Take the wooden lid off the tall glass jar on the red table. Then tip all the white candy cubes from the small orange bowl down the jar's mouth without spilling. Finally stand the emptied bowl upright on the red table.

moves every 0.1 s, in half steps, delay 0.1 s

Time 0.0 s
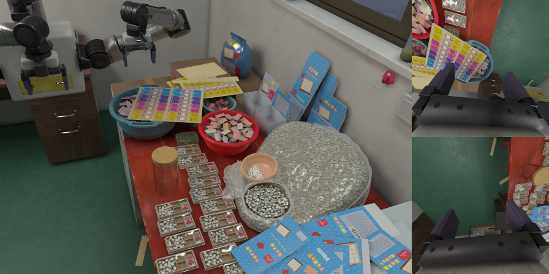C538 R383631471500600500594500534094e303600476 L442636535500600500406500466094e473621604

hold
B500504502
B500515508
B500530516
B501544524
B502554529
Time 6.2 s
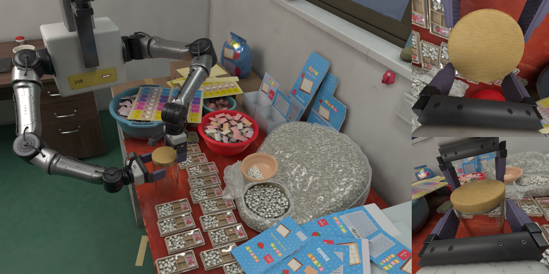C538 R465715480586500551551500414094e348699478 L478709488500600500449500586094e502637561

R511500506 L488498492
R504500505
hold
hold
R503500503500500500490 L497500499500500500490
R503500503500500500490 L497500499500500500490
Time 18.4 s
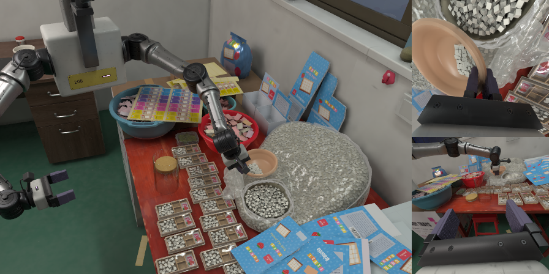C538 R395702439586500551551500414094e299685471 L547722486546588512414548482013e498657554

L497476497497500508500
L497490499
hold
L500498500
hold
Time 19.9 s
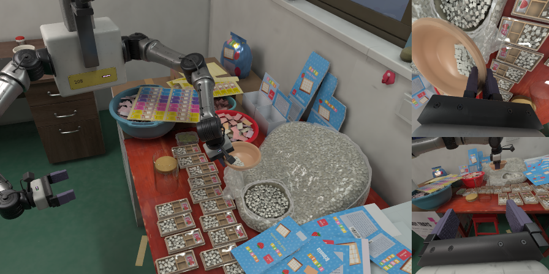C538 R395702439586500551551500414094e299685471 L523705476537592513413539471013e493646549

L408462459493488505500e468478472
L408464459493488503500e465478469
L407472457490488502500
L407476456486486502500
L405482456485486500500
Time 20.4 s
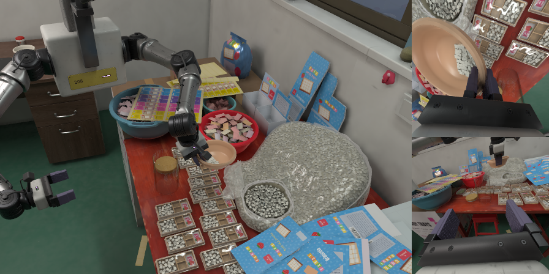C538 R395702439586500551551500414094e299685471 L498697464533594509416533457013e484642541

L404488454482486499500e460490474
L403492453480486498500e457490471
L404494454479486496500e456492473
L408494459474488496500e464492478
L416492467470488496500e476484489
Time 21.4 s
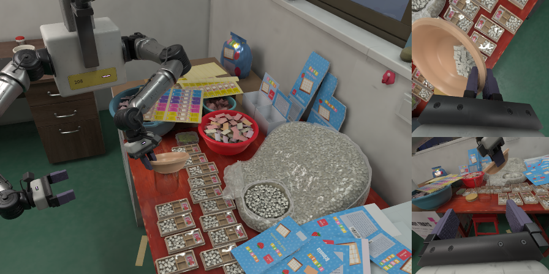C538 R395702439586500551551500414094e299685471 L462692452541584466427508432013e479633539

L494488520463500490500
L495486519464500492500
L496484521464500492500e524484525
L497484523464500492500e520488522
L494484522463500490500e519496518
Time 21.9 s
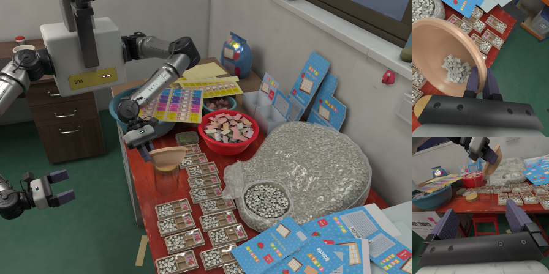C538 R395702439586500551551500414094e299685471 L461688458547564439427490432013e486629546

L494484522463500490500e518502516
L492486523464500492500e516506513
L495486524466500491500e516510511
L496486526466500491500e512512508
L494488527466500493500e511516506
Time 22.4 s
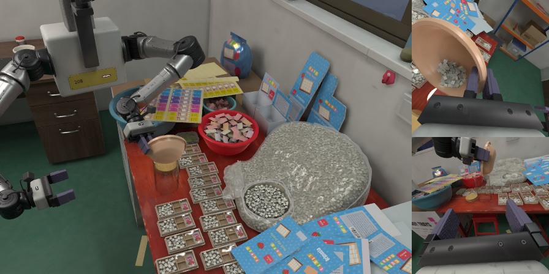C538 R395702439586500551551500414094e299685471 L459684465551536422425475439013e490631549

L493488525468500492500e511516504
L494492522473500494500e504514500
L495496518478500494500
L496496515481500495500
L497496514482500495500e510524502
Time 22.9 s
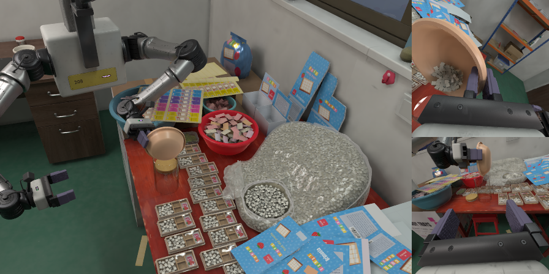C538 R395702439586500551551500414094e299685471 L457682470553514416424464446013e491635549

L498498516482500495500e512534503
L496498517482500495500e510532502
L496498515481500497500e507530501
L496498515481500497500e504530500
L496498515482500495500e508532503
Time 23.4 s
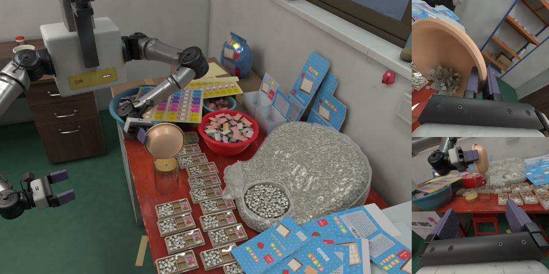C538 R395702439586500551551500414094e299685471 L457681475553498415422459453013e494643550

L496498515483500496500e505532502
L497500514485500496500e509530505
L498502512485500496500e509528505
L498502512485500496500e506528504
L497502512486500497500e503530503
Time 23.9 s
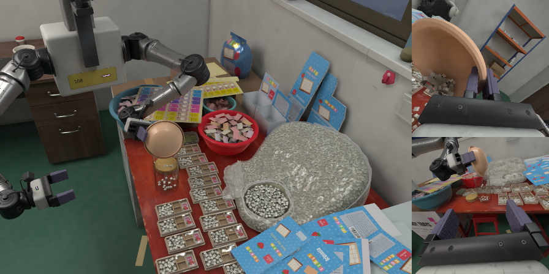C538 R395702439586500551551500414094e299685471 L456681478552483416420455459013e495651551

Re498504501 L497502512486500497500e503528503
L497500512485500496500e504528505
L497500512485500496500e502530504
L497502514485500496500e502526504
L497502514485500496500e502524504
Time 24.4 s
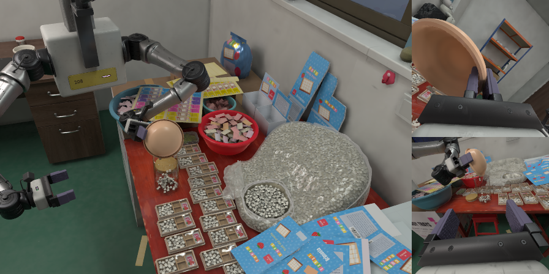C538 R395702439586500551551500414094e299685471 L455682482552470420419453465013e496659552

L497502512486500497500e502528506
L498502510488500497500e500528504
L500502509490500498500e500522504
L500502504495500498500e502512504
L498500501497500499500
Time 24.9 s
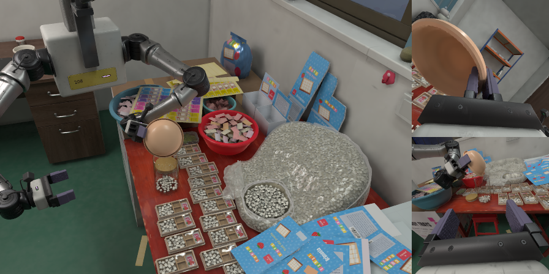C538 R395702439586500551551500414094e299685471 L454682484551461423418452470013e497665553

hold
L500500500
hold
L500500500503500501500
L496496502510500502500e507510510
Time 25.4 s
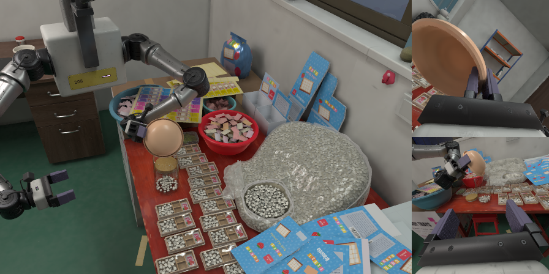C538 R395702439586500551551500414094e299685471 L454682484551462423418451470013e497665553

L493492503519500505500e512516519
L488490507536500508500e515520524
L482488508551500513500
L479498511561498515500
L475510513565498515500e496480491
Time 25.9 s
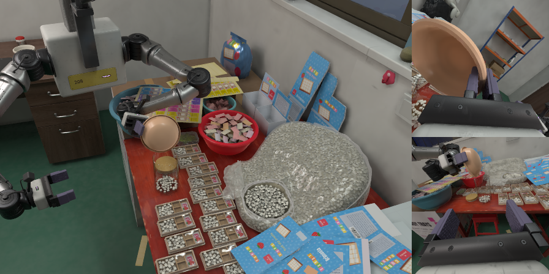C538 R395702439586500551551500414094e299685471 L451680486554497416422459452013e500666557

L474532516568498516500e491478484
L474548520569498518500e488484481
L475560522567496519500e486504482
L474564525567496519500e480514480
L471570528569498518500e480506478
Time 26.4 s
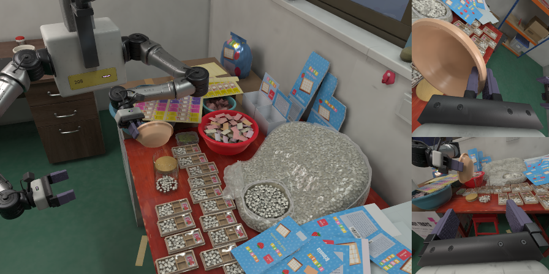C538 R395702439586500551551500414094e299685471 L444693492551554433429484432013e496665552

L470578531569498518500e477480473
L468582536567496519500e479466472
L466588541568496521500e477474473
L464590544568496521500e477508477
L463590546568496521500e474540481
